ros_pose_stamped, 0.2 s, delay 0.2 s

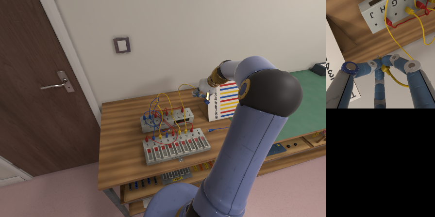R 581 -215 1011, 52 12 -85, 67 56 49, 3, tips 0 -5 143, 11 4 145, -11 4 145. Base. Head -15 44. Camera 20 130 1509, 70 -19 -69, -26 -97 0
pose: {position: {x: 0.5807, y: -0.2146, z: 1.0109}, orientation: {x: 0.432, y: 0.858, z: 0.178, w: 0.212}}
gripper: {position: 0.0033}
thumb: {thumb_x: 0.0000, thumb_y: -0.0051, thumb_z: 0.1434}
index: {index_x: 0.0114, index_y: 0.0040, index_z: 0.1453}
middle: {middle_x: -0.0110, middle_y: 0.0039, middle_z: 0.1451}
base: {forward: 0.0000, left: 0.0000, turn_left: 0.000}
head: {pan: -0.263, tilt: 0.765}

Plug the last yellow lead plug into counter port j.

pose: {position: {x: 0.5929, y: -0.1907, z: 0.9276}, orientation: {x: 0.462, y: 0.824, z: 0.256, w: 0.207}}
gripper: {position: 0.0150}
thumb: {thumb_x: 0.0000, thumb_y: 0.0059, thumb_z: 0.1364}
index: {index_x: -0.0196, index_y: -0.0060, index_z: 0.1223}
middle: {middle_x: 0.0190, middle_y: -0.0061, middle_z: 0.1221}
base: {forward: -0.0001, left: -0.0002, turn_left: 0.000}
